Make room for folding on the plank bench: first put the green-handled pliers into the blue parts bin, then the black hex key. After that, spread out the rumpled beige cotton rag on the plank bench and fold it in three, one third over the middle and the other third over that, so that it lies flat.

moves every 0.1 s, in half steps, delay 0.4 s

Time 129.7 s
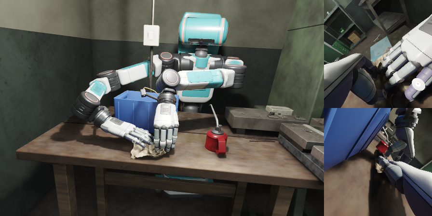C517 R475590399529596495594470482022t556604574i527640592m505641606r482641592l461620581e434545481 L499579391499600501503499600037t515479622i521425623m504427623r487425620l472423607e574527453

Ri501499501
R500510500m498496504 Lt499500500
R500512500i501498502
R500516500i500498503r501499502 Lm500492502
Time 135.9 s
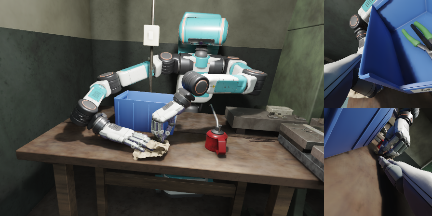C517 R475594398533594494592466483026t556604574i527641592m504650596r482641592l461620581e435547481 L501578405503600500598497521000t515457621i521442622m504445622r487445620l472443608e594531449

L501526499t500500501
Ri500491509 L501530499t500501500l500501500
Rr500498503 Lt501500500
L503532497t500498499i500499500m500499501
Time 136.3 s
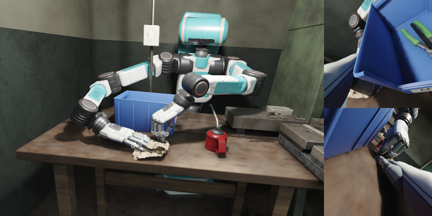C517 R475594398533594494593466483026t556604574i527640592m504650597r483641593l461620581e435547481 L501579405503600500598497522000t515455620i521444621m504447621r487447620l472445607e593532450

Lt501495498i500501500m500500501
Rm498485514 Lt501493498i500502500
Lt501492498
Lt501493498
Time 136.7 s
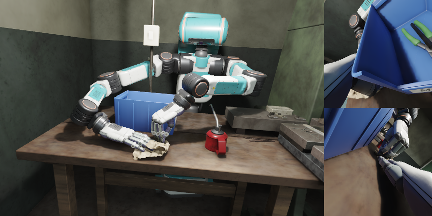C517 R475594399533594494592466482026t556604574i527640592m504650597r482641593l461620581e435547481 L501579405502600499598498522000t515456621i521445621m504448621r487449620l472446607e593533450

Rr501498502 Lt501496499i499500500r500501500l500501500
Ri500492509 L503522497t500498499m500499501
L504512498t500499500i500499500
L503490497
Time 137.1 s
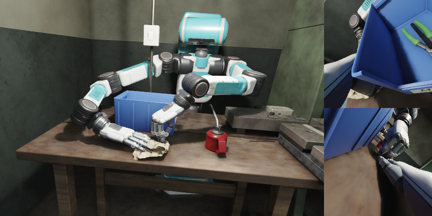C517 R475594399533594494592466482026t556604574i526640592m504650597r482641593l461620581e435547481 L501579405502600499598498522000t515455621i521445621m504448621r487449620l472446607e593533450

Rm498484515r500498502 L501468496t500500501i501499500m500499501
Rm498484515 L501458482e490464499
L507468460503496500500t500506501m500496501r500493500l500494501e482460499
Ri500491509 L511486444503494500500e470478502
L507500454500494500500m500497500
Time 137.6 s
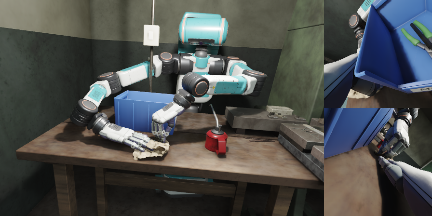C517 R475594398534594494592466483026t556604574i527641592m504650596r483642592l461620581e435547481 L502578405503600500598497521000t515456621i521444621m504447622r487450620l472447607e594532449

Rm498484515 L502500480
L501502496500500500500
L500502497
hold
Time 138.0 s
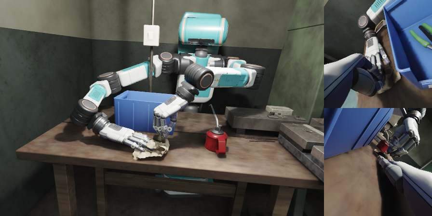C517 R475594398533594494592466483026t556604574i527640592m504650596r483641593l461620581e435547481 L503572399503600501597496523000t515458622i521443621m504445623r487446620l472445607e590526449

Ri499491509
hold
L499504499
Rr499499502 L500510497
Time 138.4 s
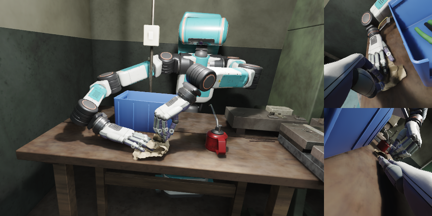C517 R475594398533594494592466483026t556604574i527640592m505650597r483641593l461620581e435546481 L504571395503600501597497525003t515461622i521443621m504443623r487443620l472442608e588526450

L500514497
L500516500
Rm498484516 L500516500
Rr500500501 L499516499
L499514499
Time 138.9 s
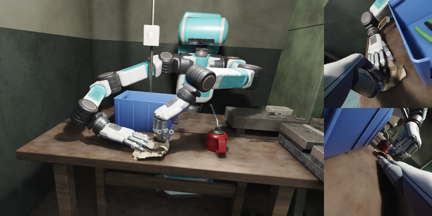C517 R475594398533594494592466483026t556604574i527640592m505650597r482642593l461620581e435546481 L503573395503600501597497525003t515461622i521443621m504443623r487443620l472442608e588526450

L499514499
Rm498483516r500499500 L500512497
hold
Rr500500499
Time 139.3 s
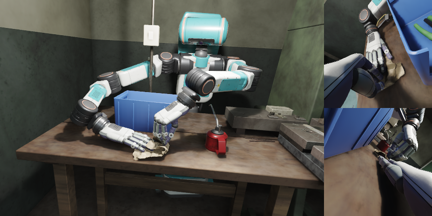C517 R475594398533594494592466483026t556604574i527640592m505650597r482642593l461620581e435546481 L503576395503600501597497525003t515461622i521443621m504443623r487443620l472442608e588528450

Ri499492509m498483515r500500499
Rm498484515
Rm498484515r500499500
R497524503i499491510
L500506500
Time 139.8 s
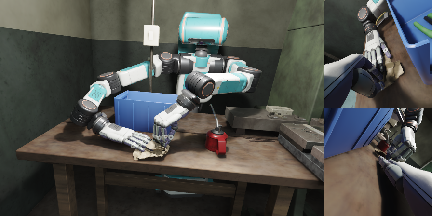C517 R475594398534594494592466483026t556604574i527640592m505650597r482642593l461620581e435546481 L503577395503600501597497525003t515461622i521443621m504443623r487443620l472442608e588529450

Rm498483516r500499501 L500512500
Rr500499502 L500516497
L500516497
Rr501500501 L501518499
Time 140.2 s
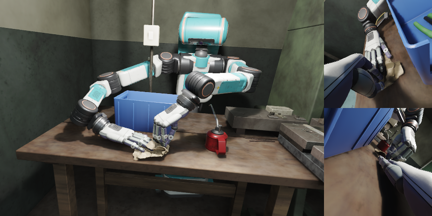C517 R475594398533594494592466483026t556604574i527640592m504650596r482641592l461620581e435546481 L503577395503600501597497525003t515462622i521443621m504443623r487443620l472442608e588529450

R496526502 L501524499
Ri500491509r501500500 L501526499m500499501
L501530499
Lm500498502
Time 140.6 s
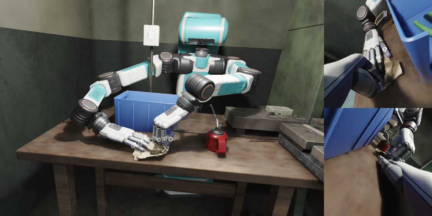C517 R475594399533594494592466483026t556604574i526640593m504650597r482641593l461620581e435546481 L503579395503600501597497525003t515462622i521443621m504444622r487443620l472442608e588530450

Ri500491508
hold
Rm499483515 L501530499
Ri501492509 Lm500496502
Ri501491509 L501524499
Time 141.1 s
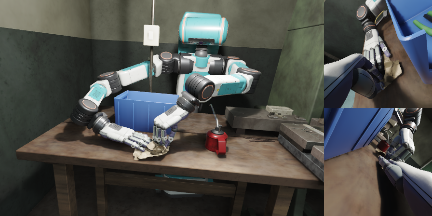C517 R475594399533594494593466482026t556604574i526640593m504650597r483641593l461620581e435546481 L503579395503600500597497525003t515462622i521443621m504445622r487443620l472442608e588530450

Ri501492509 L504514498
Rm499482516 L504496498
L506474497m499496502
Rr499500500 L508456497
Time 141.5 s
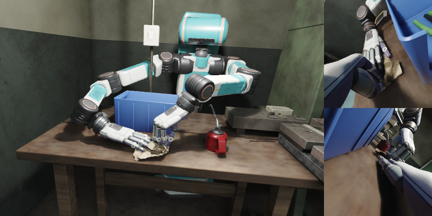C517 R475594399533594494592466482026t556604574i526640592m504650597r483641593l461620581e435546481 L503579395503600500597497525003t515462622i521443621m504445622r487443620l472442608e588530450

Rm498482517 L514450500501500499500m500501500
Rm498481517 L527462498503504491500m500502499
L539476496504508484500
Ri499492509m498482517 L548486496505510483500
